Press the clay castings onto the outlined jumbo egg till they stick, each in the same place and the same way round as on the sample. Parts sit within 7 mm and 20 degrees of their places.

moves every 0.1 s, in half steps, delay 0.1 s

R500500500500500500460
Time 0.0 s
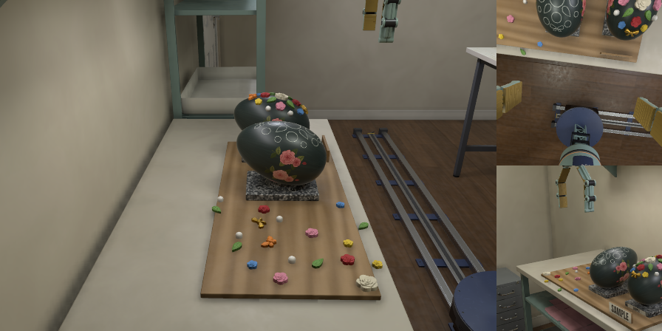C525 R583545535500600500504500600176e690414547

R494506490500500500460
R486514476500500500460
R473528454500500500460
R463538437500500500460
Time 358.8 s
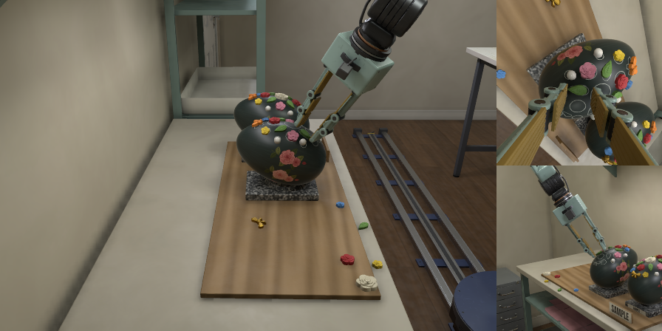C525 R540594506456582536438443554043e653441510

R503504495508500509500
R501502498
hold
R501498498500500500493
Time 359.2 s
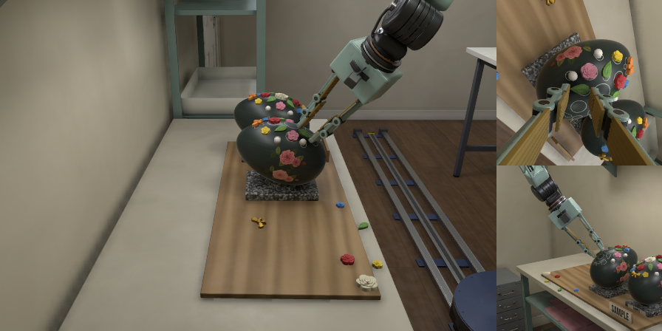C525 R541594505453579539440438552035e653442508

hold
R500500500
R499502502
R499504502
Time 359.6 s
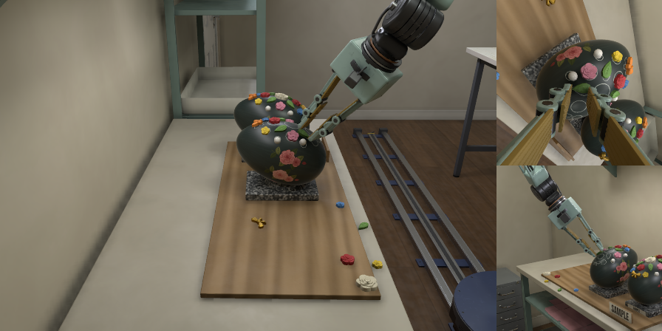C525 R541594505452579539441438552028e653442508

R499504502
R499504502
R499504502
hold
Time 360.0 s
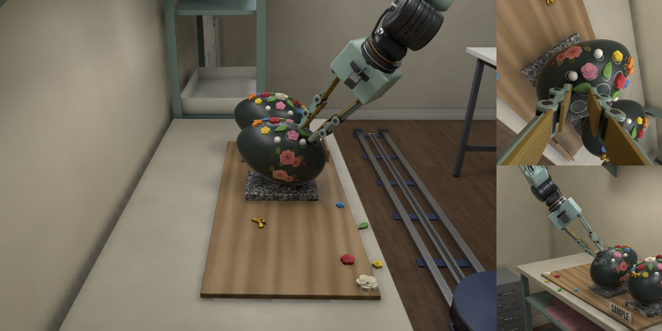C525 R541595505452579539441438551028e653442508

hold
hold
hold
R500502500
R500500500
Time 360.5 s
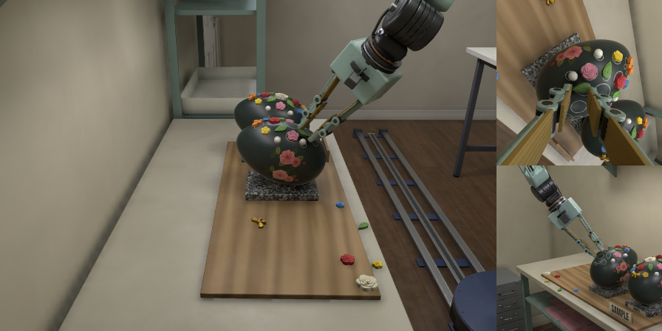C525 R541595505452579539441438551028e653442508

R500500500501500498509
hold
R500500500
hold
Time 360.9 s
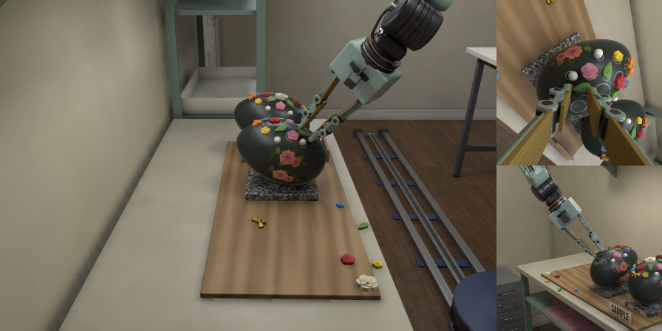C525 R541595505453579540440438551036e653442507

hold
hold
R500498500500498500500
R498496499501490494500
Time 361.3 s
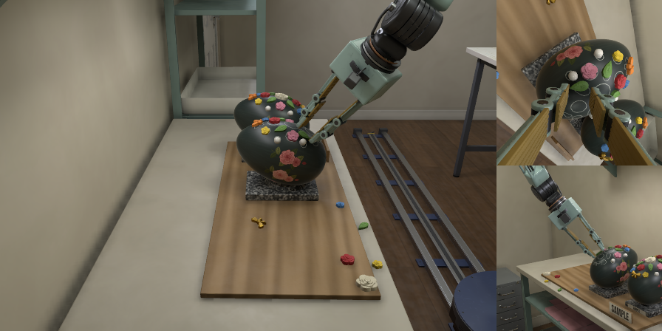C525 R541595505453579539440438551037e653442508

R496494500503482488500
R492498502501478482500
R492500502499480478500
R494500503496488484500
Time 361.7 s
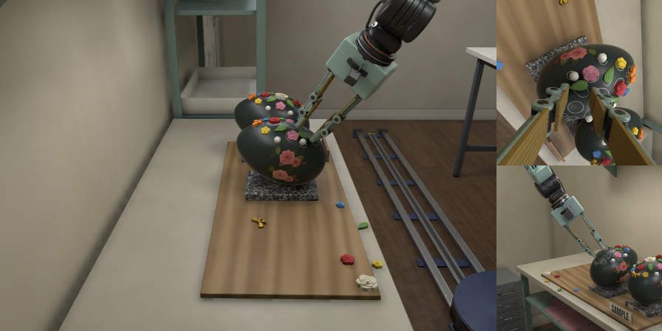C525 R540594505457584534426446541038e653441511

R497502501496496491500
R497502501
hold
hold
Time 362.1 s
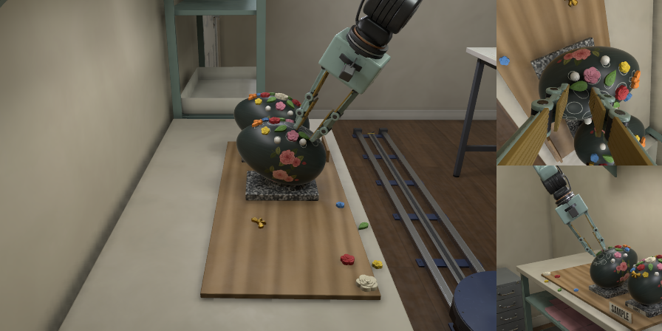C525 R539594506460586532423450540038e652441513

R500502500499500502492
hold
hold
hold
hold
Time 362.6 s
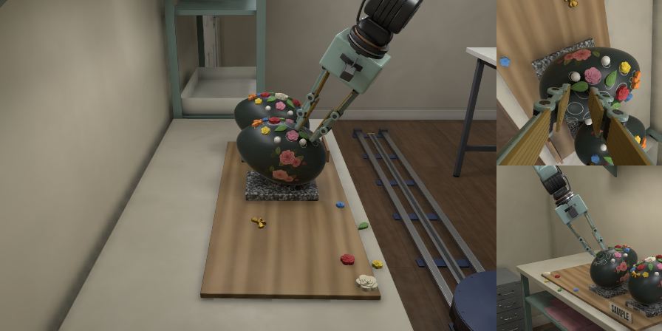C525 R540594505460586531423450540030e652440513

hold
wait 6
R499500502
R499500502500502500503
hold
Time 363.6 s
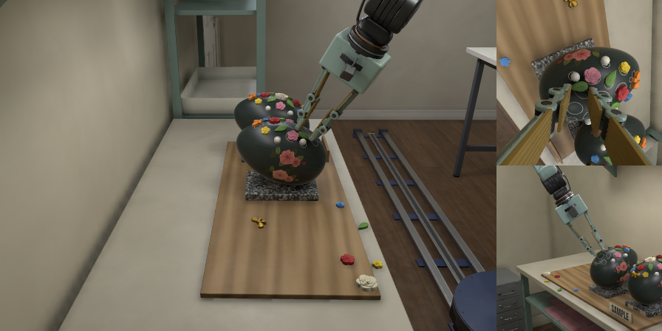C525 R539594505460586531423450541030e652440513

R500502500
hold
hold
hold
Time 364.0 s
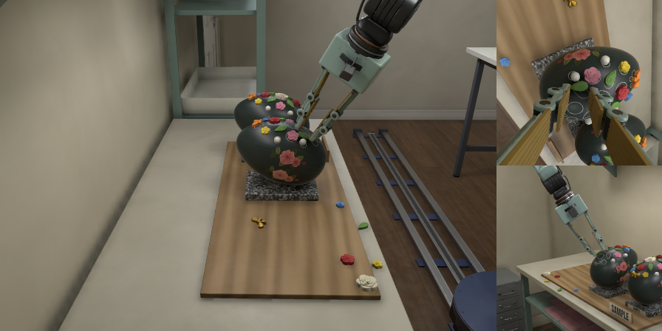C525 R540594505460586531424450541033e652440513

R500502500
hold
R499502502
R499502502
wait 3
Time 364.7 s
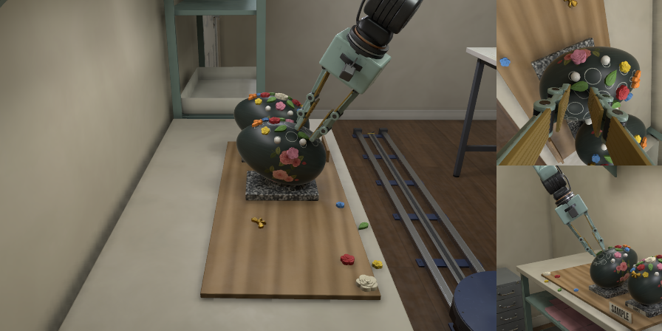C525 R540594505460586531424450541033e652440513

hold
hold
hold
hold
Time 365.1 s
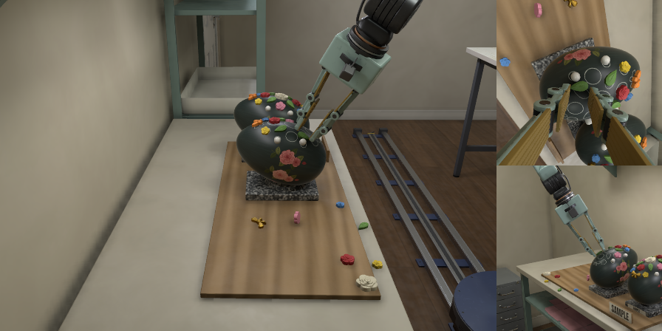C525 R540594505460586531424450541033e652440513

hold
hold
hold
hold
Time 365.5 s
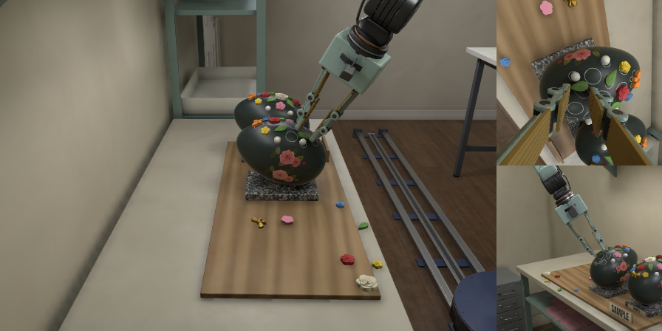C525 R540594505460586531424450541033e652440513

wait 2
R499504502
hold
R498506503
hold
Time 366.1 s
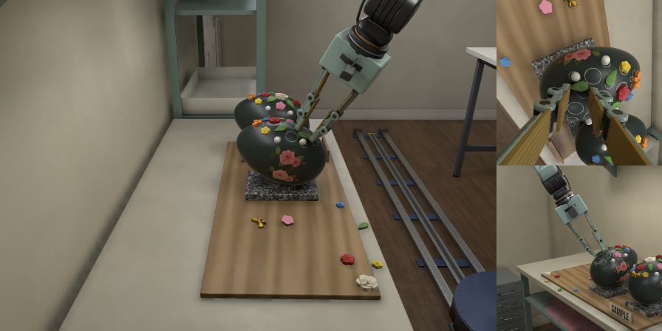C525 R540594505460586531424450541033e652440513

hold
hold
R499504502
R499502502
R500502500
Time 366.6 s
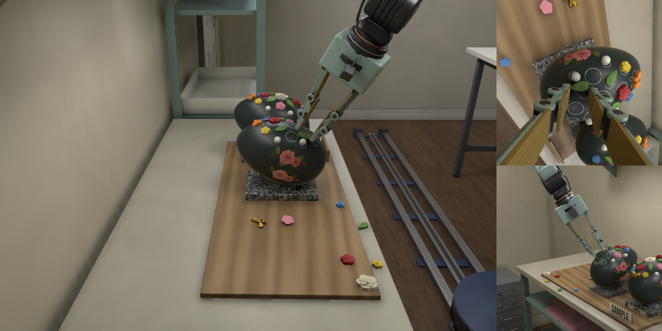C525 R540594505460586531424450541033e652440513

R500502500
hold
R500502500
hold
R501504498
hold
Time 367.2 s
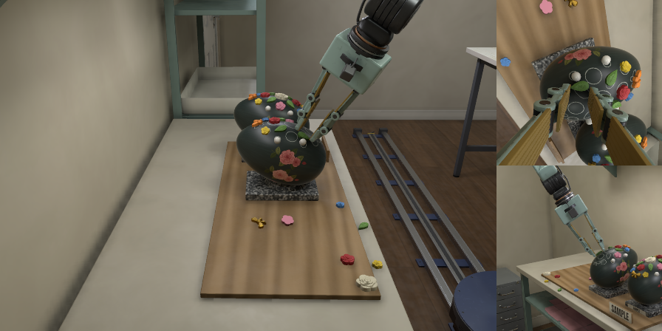C525 R540594505460586531424450541033e652440513

R500502500
hold
hold
hold
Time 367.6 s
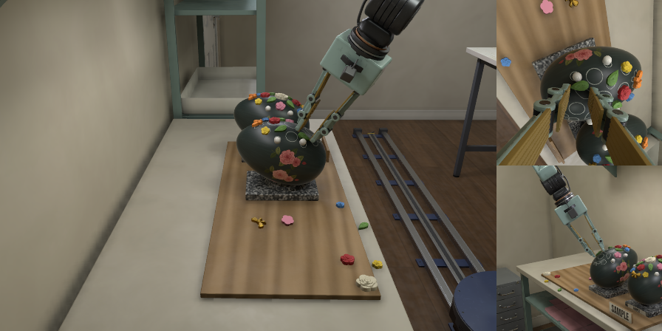C525 R540595505460586531424450541033e652440513

hold
hold
R500500500502500501500
R500502500502500501509
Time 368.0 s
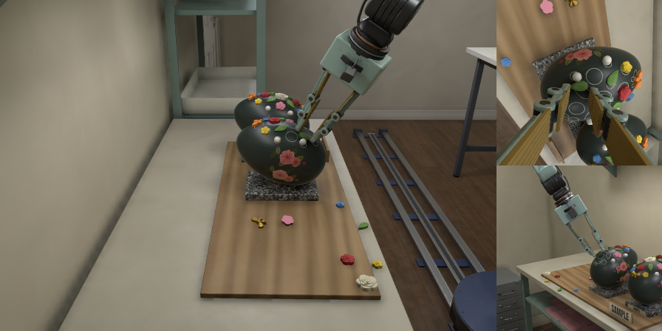C525 R540594505460586531424450541033e652441513

R500502500502500504500
R499502502502498504500
R500502500504498505500
R500502500503500506500
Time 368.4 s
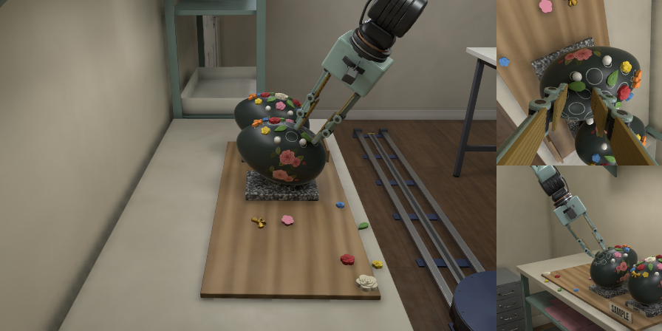C525 R540595505458585533424448539043e653441512

hold
R499502502
R499502502
hold
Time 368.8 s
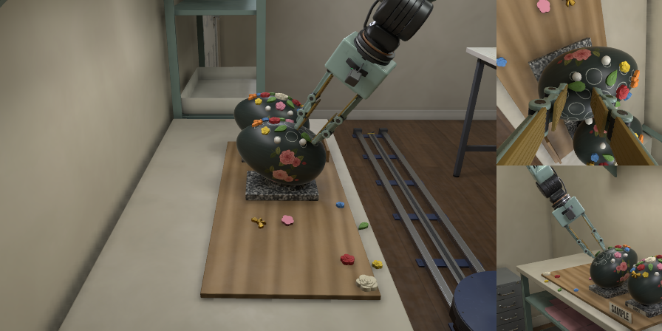C525 R540595505456583533426445539042e653440511

hold
hold
R498504503
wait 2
R499502502
hold
R500502500
R500500500
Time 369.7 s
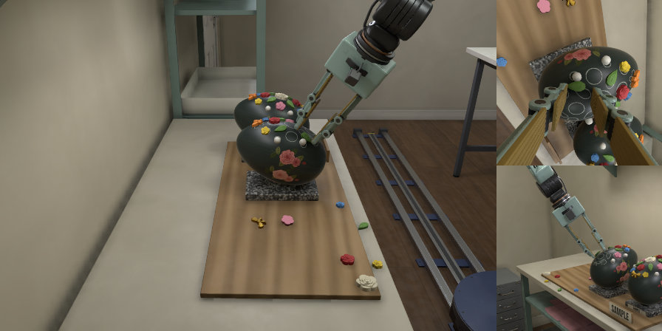C525 R540595505456584533426446539043e653440511

hold
R500498500
hold
R501500498
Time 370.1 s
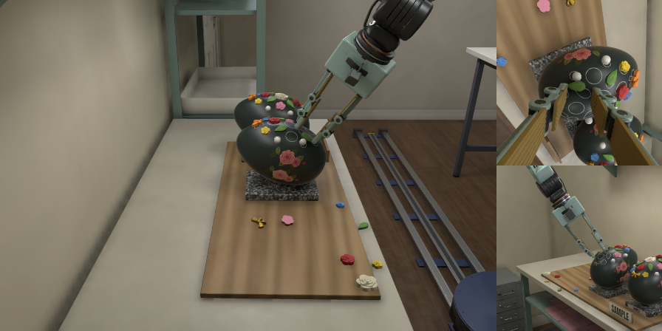C525 R540594505456583534426445539042e653440511

hold
hold
hold
hold
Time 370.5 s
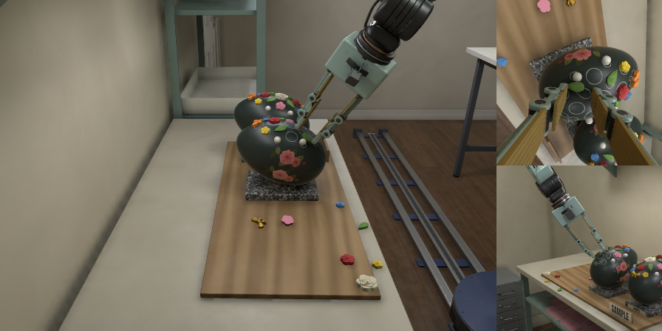C525 R540595505456583534426445539042e653440511

R502500501501500503500
R502500501503500506497
R503502499507500508500
R504504498507498508500
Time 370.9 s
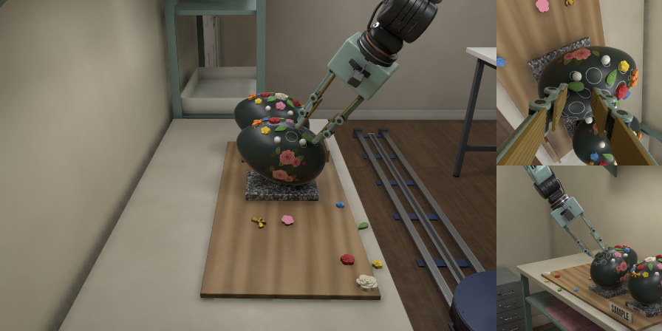C525 R541595505453581535428442538041e654440510

R505504499507498508496
R505502499506500510494
R505504496506500510500
R505504496506500510495
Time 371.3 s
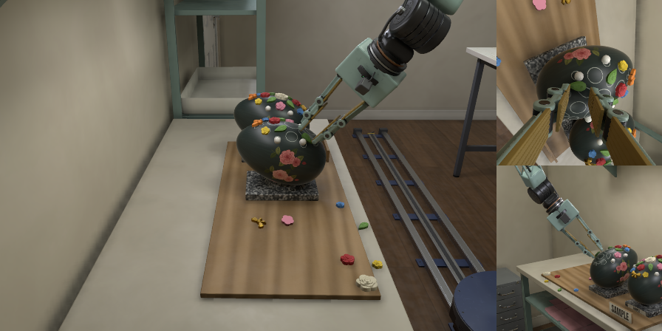C525 R542595504447576538432435534034e655441507

R505504499506500510500
R505504499506498510496
R504504498507498508500
R504506498505500507496
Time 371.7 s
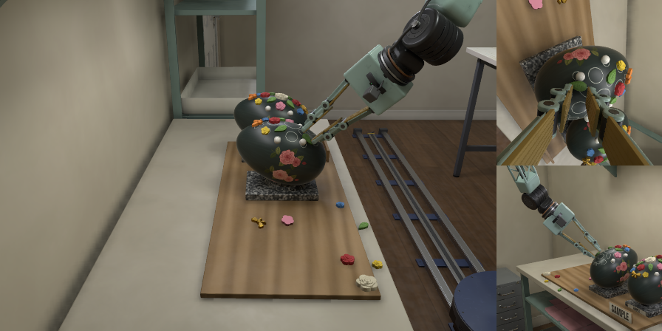C525 R543596504441570541436429531025e655442503

R504506498504500505500
R503504499502500504496
R503504499
hold
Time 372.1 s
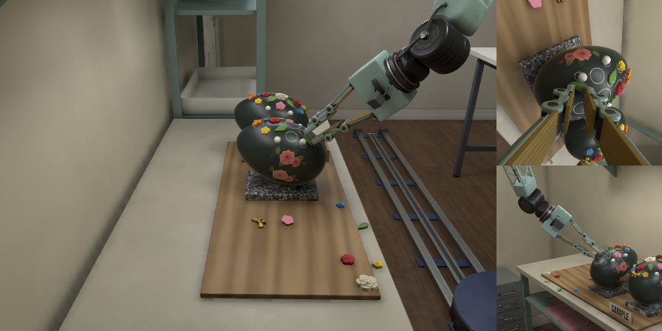C525 R544597503439568542439427530017e654443501

hold
R500502500499500497497
R500502500497500494500
R499502502494502490500
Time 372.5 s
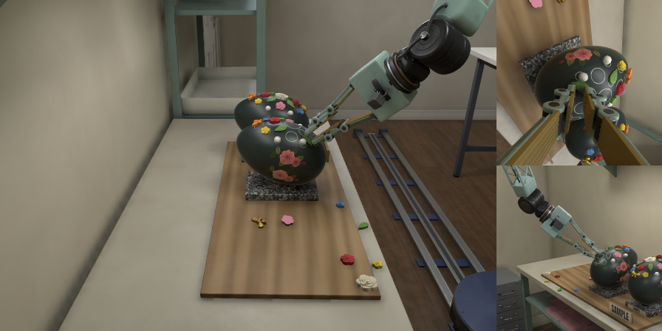C525 R544597503441569541437428530015e654443502

R496500502494502490500
R496500502493500489500
R496502502493500489500
R496502502493502489500
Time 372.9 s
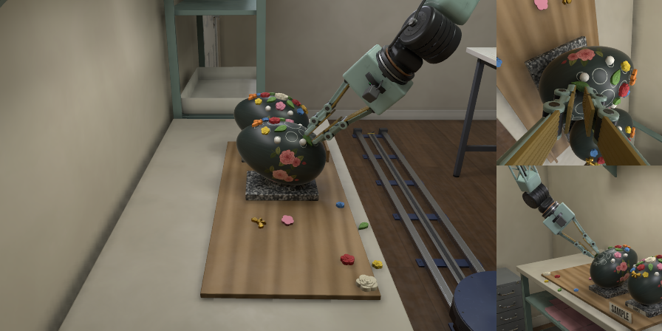C525 R544597503447575538432435534014e655441505

R496502502494502490500
R494502503494500490500
R494504503495500493500
R496504502496500495503
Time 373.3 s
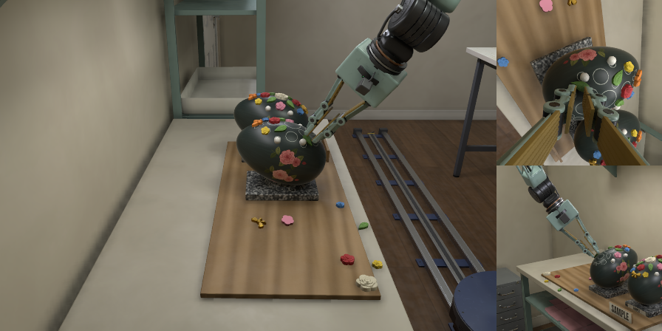C525 R543596504453580536428441537014e654441508

hold
hold
hold
hold
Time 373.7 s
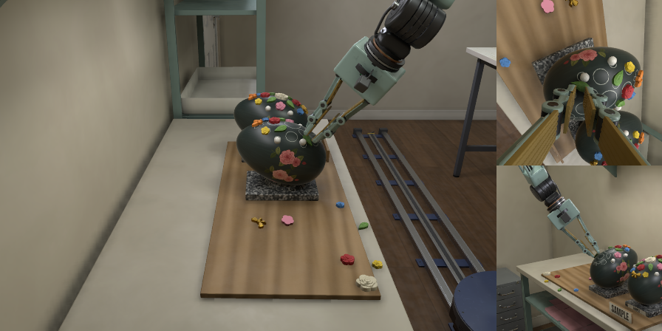C525 R543596504453581535428442538017e654440509

hold
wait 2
R497504501502500501504
R500504500
R501506498502500504506
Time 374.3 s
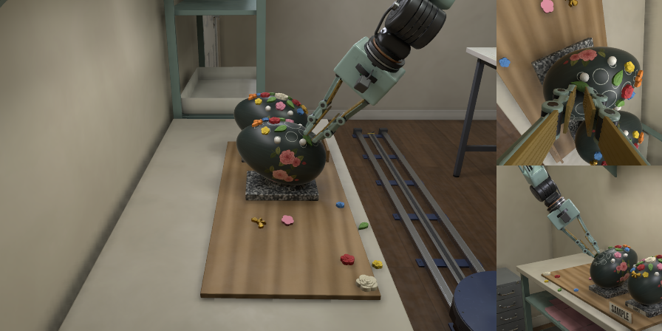C525 R543596504453581536428441537020e654440508

R501506498
R503506499502500504503
R503506499502500504500
R503506499502500504503
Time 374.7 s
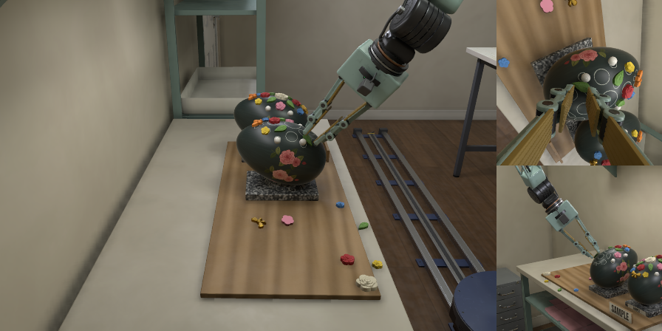C525 R544597503450578537430438536027e655441507

R500506500502500504500
R500506500502500504500
hold
R499504502
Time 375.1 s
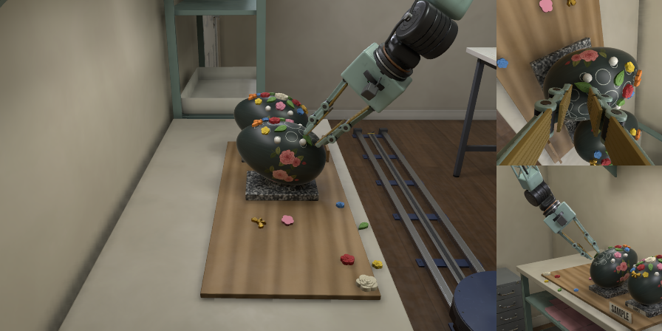C525 R545597503448576538432436535031e655441505

hold
hold
R497504501501504503500
R498504499501508505500
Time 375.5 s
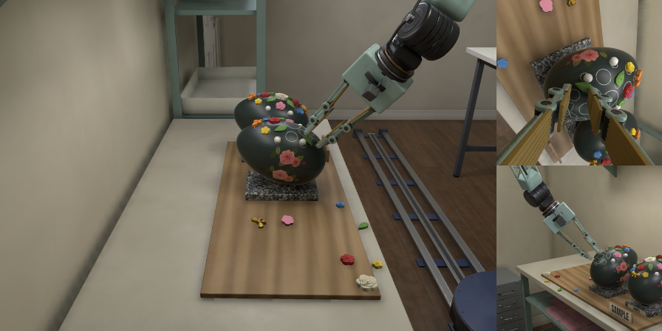C525 R545597503448576538432436535031e655442505

R498506499502512508500
R498506499503512511500
R497508498503514511500
R497506498502514513500
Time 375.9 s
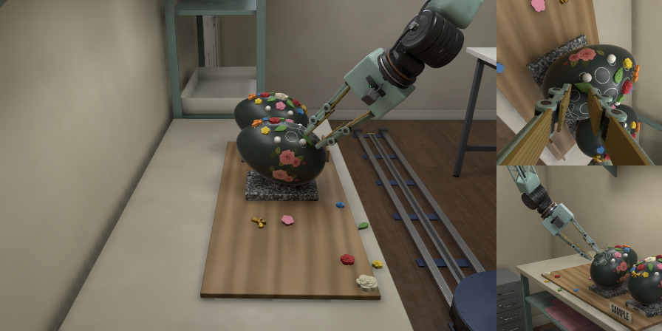C525 R545598502446572544440430539031e653445500

R497506498502514513500
R497506498503512511500
R497506498504512509500
R497506498504512509500
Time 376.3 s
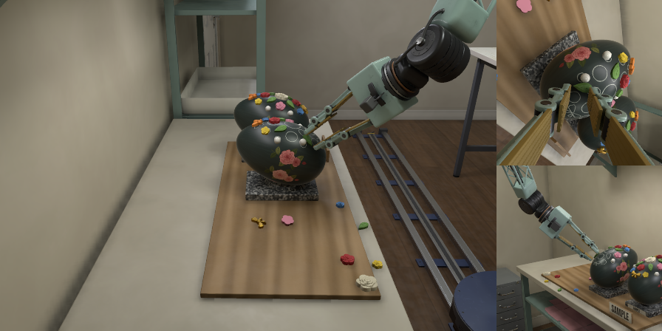C525 R545599501445566551450425543031e651449495

R497506498507510508500
R498506499508508507500
R498506499507506504500
R498504499506504501500
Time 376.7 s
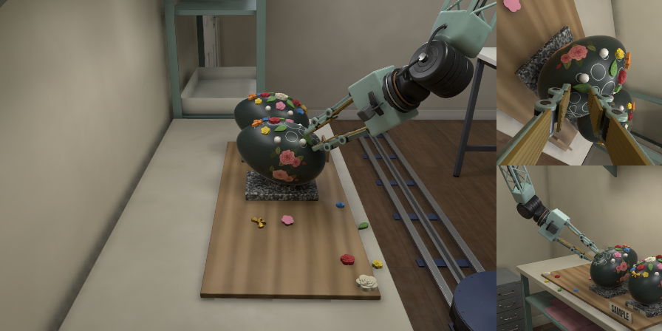C525 R544599501445560558458420543032e649454489

R498504499506504501500
R497504501506504501500
R497504501504502500500
hold
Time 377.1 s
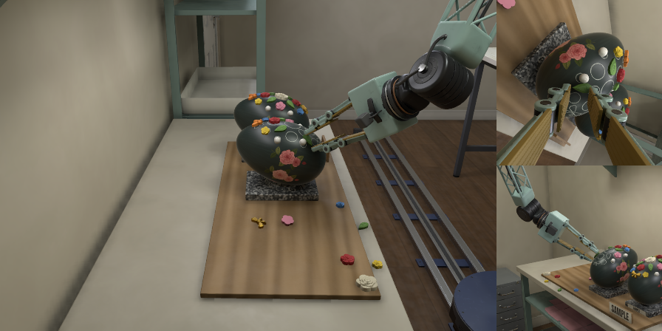C525 R544599501447556563461417540031e647457486

hold
hold
R500502500500500500500
R500502500502500501500
R501502498
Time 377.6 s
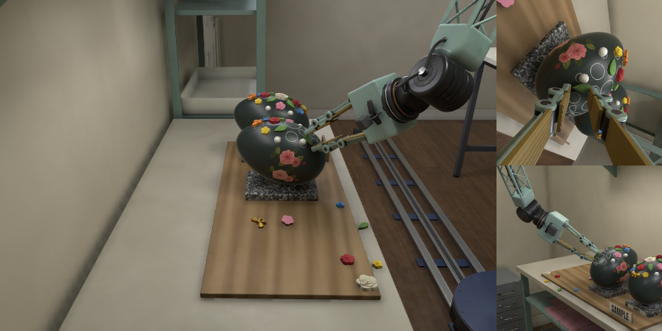C525 R544599501446556564461417540031e647457486

R501502498502500501500
R500500500502500501504
hold
R499498502498500499506
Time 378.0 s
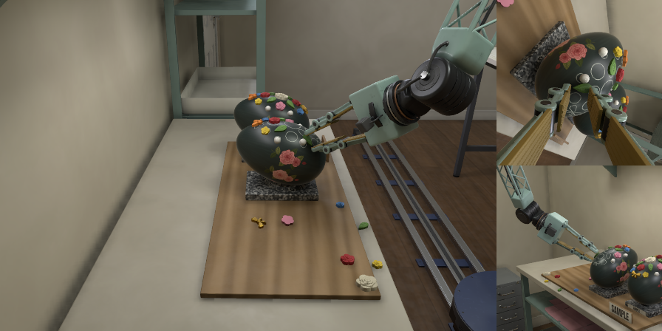C525 R544600500446554564462416538035e647458485

R496496502496500495500
R495494504494500494500
R498496503492500493500
R498498503491500492500
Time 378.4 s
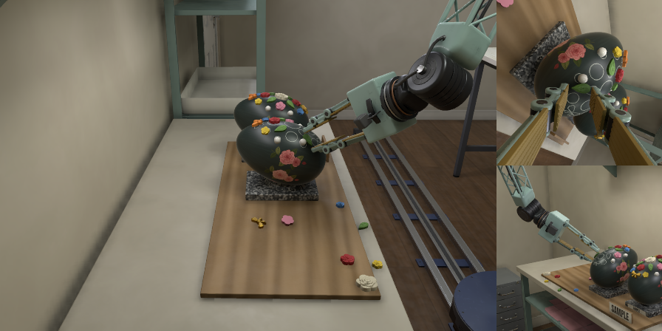C525 R544599501448558563459418541039e648456488

R498498503491500492500
R497498501492500493500
R500500500494500494500
hold
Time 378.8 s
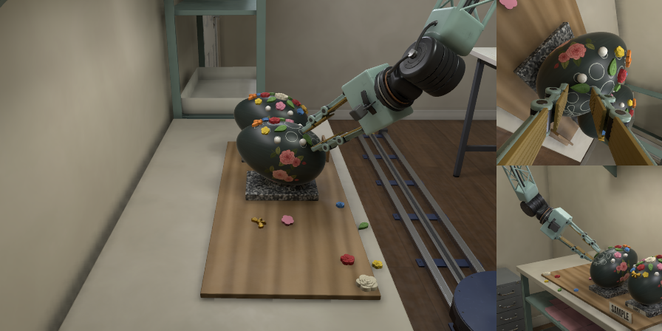C525 R543598501451564559455423546039e648453492

R499500502
hold
hold
hold
R499500497503502499500
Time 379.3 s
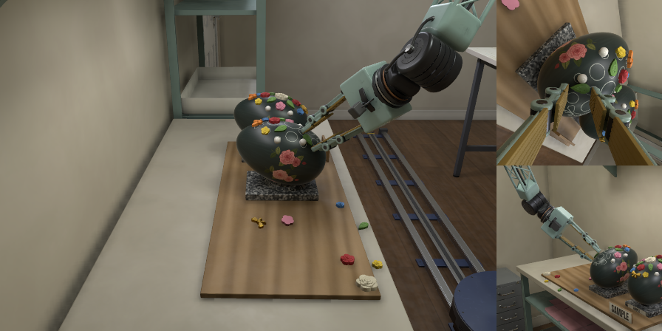C525 R543599501451565559454424546039e648453492

R499500497505504496500
R498500496507506492500
R498500499507506492500
R499500497505504496500
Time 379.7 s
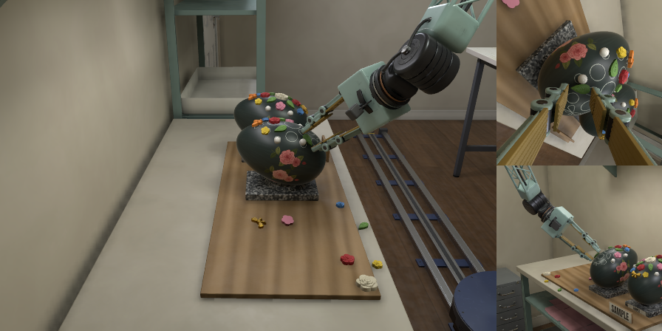C525 R543598501456565562453424545039e646456490

R500500500
hold
hold
hold
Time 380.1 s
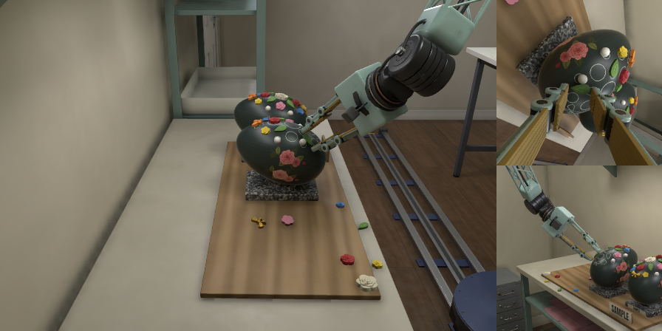C525 R543598501457564564453424545039e646457489

R500500500500500500491
hold
hold
hold
R501500498500500500494
